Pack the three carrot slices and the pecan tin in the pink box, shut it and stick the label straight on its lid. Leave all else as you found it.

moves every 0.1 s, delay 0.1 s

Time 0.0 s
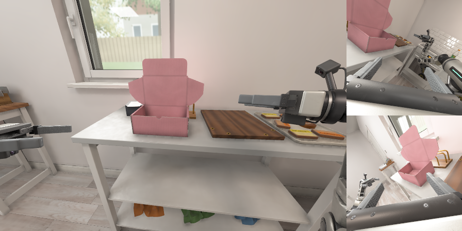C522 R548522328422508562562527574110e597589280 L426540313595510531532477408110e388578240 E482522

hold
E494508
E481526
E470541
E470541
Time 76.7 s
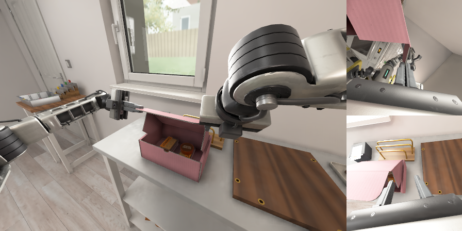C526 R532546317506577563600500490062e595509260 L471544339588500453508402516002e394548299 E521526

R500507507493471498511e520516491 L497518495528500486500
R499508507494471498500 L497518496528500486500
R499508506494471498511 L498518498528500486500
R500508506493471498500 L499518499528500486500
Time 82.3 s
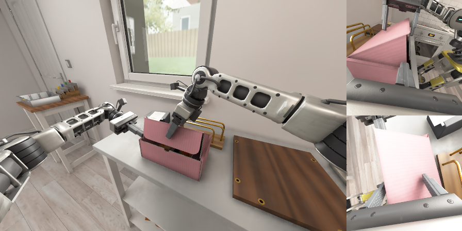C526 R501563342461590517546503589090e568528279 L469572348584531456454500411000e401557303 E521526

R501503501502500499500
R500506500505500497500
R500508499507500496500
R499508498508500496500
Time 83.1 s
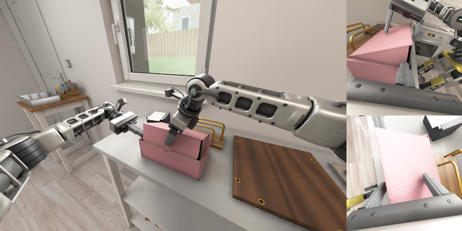C526 R500568340470589533546483587106e573528278 L468571348584532457454501411003e400557303 E521526

R498505495495500502500 L494490515508496503507
R497501494488499506504 L494491524513493505500
R496503493485499507500 L496497533520490508508
R496504494485500507500 L499503541526488511512
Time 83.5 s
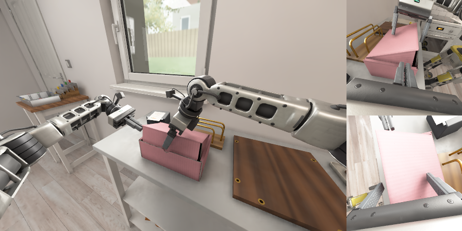C526 R499568339464590522546497589110e572530279 L466569358585545473462515409006e400553304 E521526

R497506495487500506500 L500505545529486512500
R498508497490499505500 L500506547530485512508e494491496
R498509498493499503500 L499507547530485512500
R498509498496500502500 L497506544529485511504
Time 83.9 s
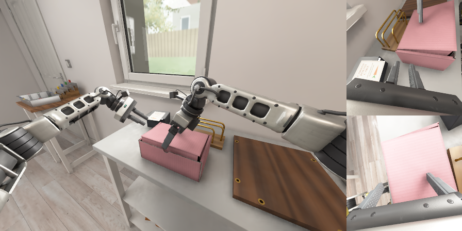C526 R499571338458590510546512588110e569533280 L466571381574564521476554419028e399550303 E521526

R498508499 L495505538527486510500
R499507499 L494504531524487508504
L495504521518490505500
R499503499 L496504512511494503500
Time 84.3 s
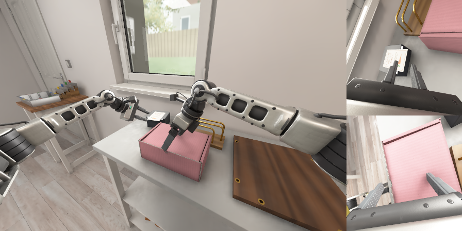C526 R499572338457590510546512588110e570534280 L464573392561559552482575436032e396550301 E521526

R499499499 L497501505506497502500
R501494499499500501481 L499501501
R508487501501504502500
R519484505504509502460
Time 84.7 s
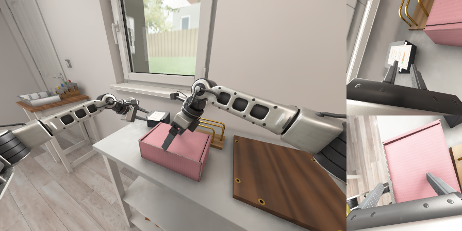C526 R501568338457589513550512586076e572533279 L463573393560558555482577439032e396550300 E521526

R532486510508514503461
R541489513510518504460
R545491513511520504463e542496479
R542491512510519504470e536496479
